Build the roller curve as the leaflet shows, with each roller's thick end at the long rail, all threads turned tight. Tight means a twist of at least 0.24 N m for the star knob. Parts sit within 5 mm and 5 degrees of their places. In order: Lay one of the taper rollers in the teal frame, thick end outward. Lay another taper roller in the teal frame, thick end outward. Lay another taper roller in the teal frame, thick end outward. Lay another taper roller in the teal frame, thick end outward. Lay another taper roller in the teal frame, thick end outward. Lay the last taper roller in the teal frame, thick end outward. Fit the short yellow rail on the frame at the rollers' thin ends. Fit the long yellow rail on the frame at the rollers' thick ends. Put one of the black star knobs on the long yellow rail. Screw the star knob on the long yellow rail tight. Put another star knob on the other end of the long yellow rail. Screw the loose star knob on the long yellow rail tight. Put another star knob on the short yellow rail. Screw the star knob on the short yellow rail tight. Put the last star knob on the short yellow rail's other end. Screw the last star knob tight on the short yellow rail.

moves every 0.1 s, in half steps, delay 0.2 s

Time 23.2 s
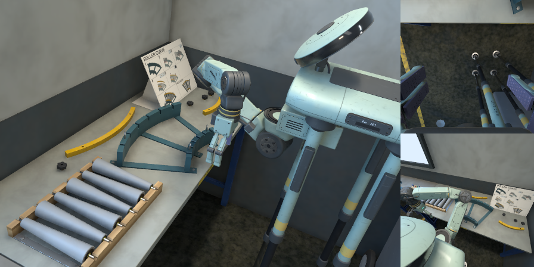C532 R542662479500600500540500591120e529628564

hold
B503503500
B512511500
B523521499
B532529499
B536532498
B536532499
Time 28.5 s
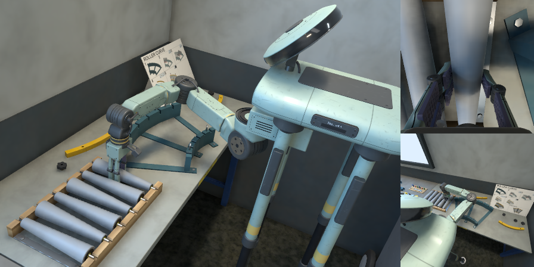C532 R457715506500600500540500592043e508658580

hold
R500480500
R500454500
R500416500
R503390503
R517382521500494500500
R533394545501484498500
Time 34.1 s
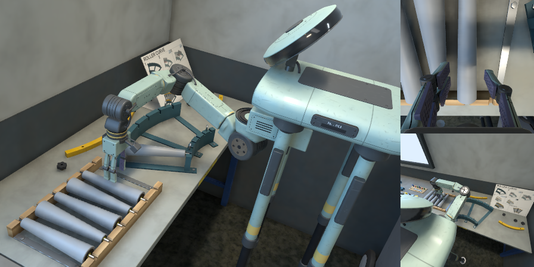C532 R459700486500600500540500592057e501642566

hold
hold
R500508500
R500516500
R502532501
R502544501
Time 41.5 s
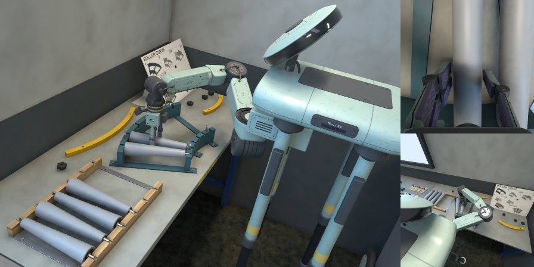C532 R484708556505600499482500402052e560644602

R496416491500502500500
R485424471500504500500
R472450444500504500500e446490487
R456478415500506500500e411506483
R447494395499508502500e396500471
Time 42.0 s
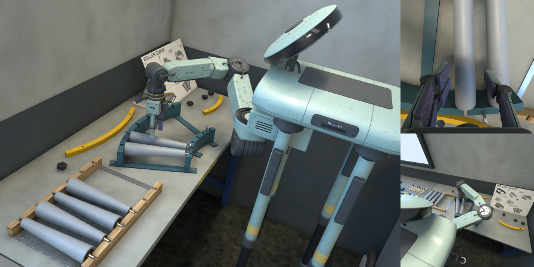C532 R482691550505600499480500402056e555636598

R443500384501510502500e389496460
R444500382501510502500e386510455
R441502379499510502500e385508443
R442502384499510502500e397494431
R442498384501510504500e401498424
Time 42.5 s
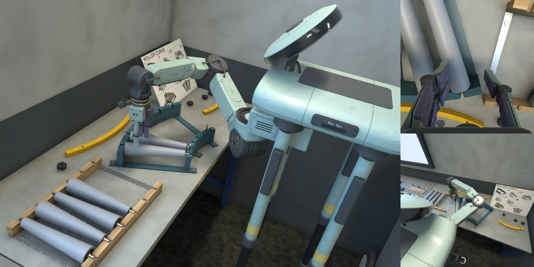C532 R469690525504600500473501404056e527638588

R442498382501508504500e400518420
R440502381499508504500e406518413
R440502383499510504500e419506404
R446502391499510504500
R450508398501508504500
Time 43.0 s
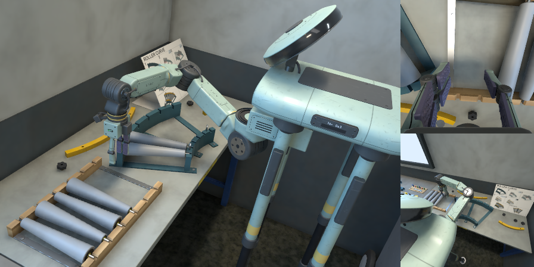C532 R454690495502600500465501406056e502639566

R460526422501506504500
R473546449
R487550480
R495542495
R499522502
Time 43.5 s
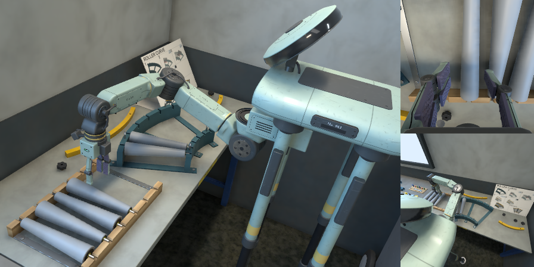C532 R444698474501600501460501408056e492642550

hold
hold
R500500500
R500502500
R500508500
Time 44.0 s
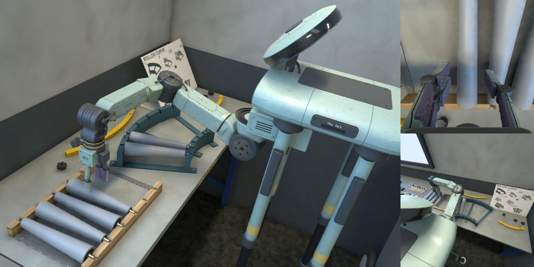C532 R444700474500600500460500408056e492643551

R500518500
R500532500
R500546500
R498552501
R498550501
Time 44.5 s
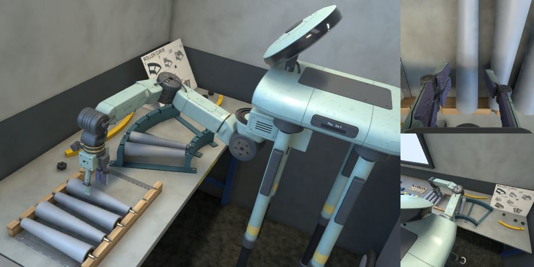C532 R444707474500600500460500408056e492646551

R500538500
R500524500
R500512500
hold
hold
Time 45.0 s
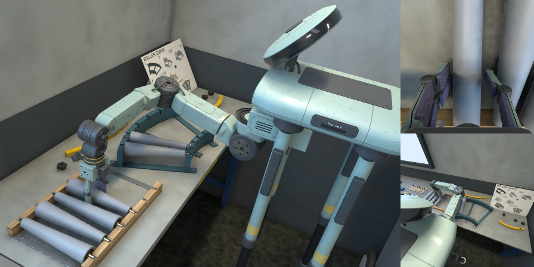C532 R443715475500600500460500408056e491650552

R500500500500502500476
hold
hold
hold
hold
hold
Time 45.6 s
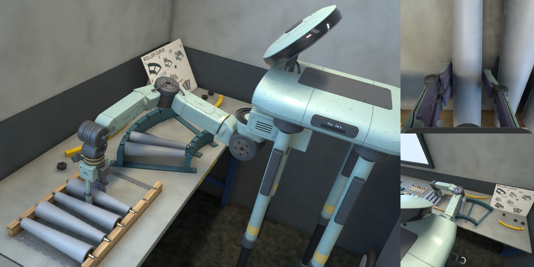C532 R443715475500600500459500409044e491650552

hold
hold
hold
hold
R500480500
R500458500
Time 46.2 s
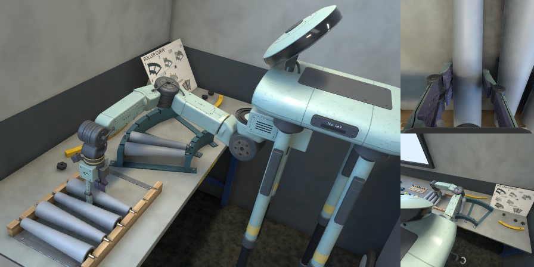C532 R444715475500600500459500409043e491650552

R500422500
R501394502
R509384519
R520390541500498500500
R534424576e544474564
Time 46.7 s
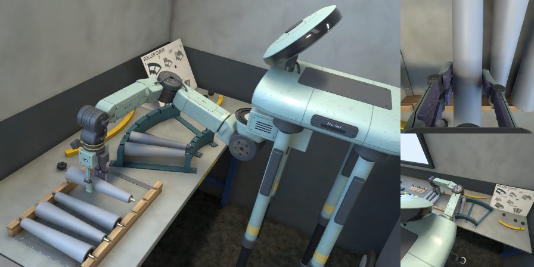C532 R444696476500600500459500409043e494640551

R548456603499498498500e557490591
R555484622499498498500
R558494627499496496500
R560498627
R558500625
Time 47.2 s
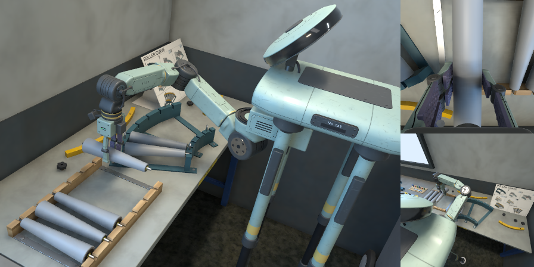C532 R457685504501600499462499408043e509637573

R559500629501498498500
R558498627499496496500
R559498629e603530569
R558500627501498496500
R559500629501498498500e616510545
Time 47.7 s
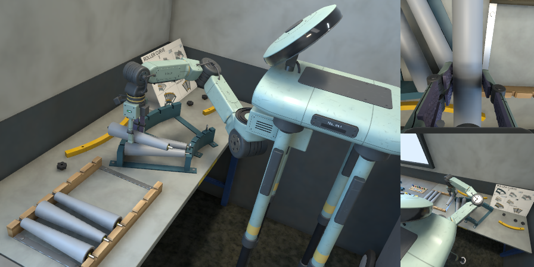C532 R470685533502600498464499407043e535642594

R558500627501496498500e618496531
R557504622501496498500e611506525
R553516613e602496512
R543544591499498498500e583504509
R530564563501500498500e554516507
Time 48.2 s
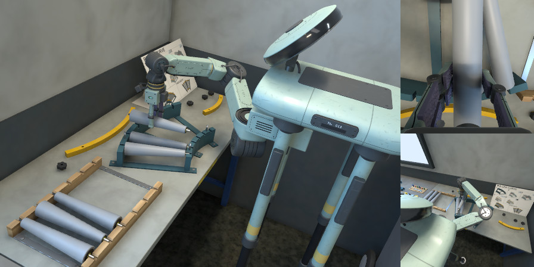C532 R486688567504600498466500406043e563644602

R512564530
R503548511
R500522500
hold
hold
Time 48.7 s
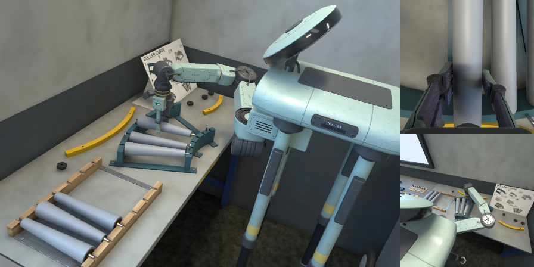C532 R489700573505600498467500406043e571649604

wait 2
R500502500
R500508500
R498518499
R498522499
R500526500
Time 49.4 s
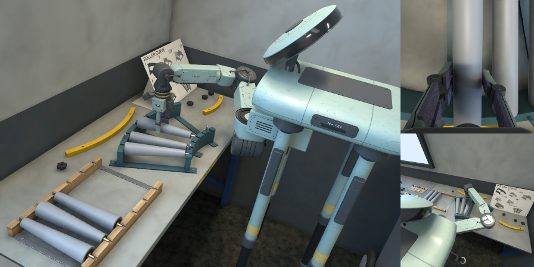C532 R489702573505600498466500406043e571650604

R502526501
R500520500
R500510500
R500502500
hold
